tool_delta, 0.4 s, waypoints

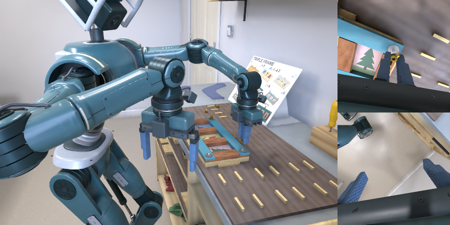R -8 321 518, 0 100 0, 89 0 -45, 110. L 254 421 802, 0 100 -1, 38 0 -92, 13. Base. Camera 515, -1 36 93, 100 2 0

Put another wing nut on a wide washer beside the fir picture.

R500500500 L500499508500500489495 B500500500
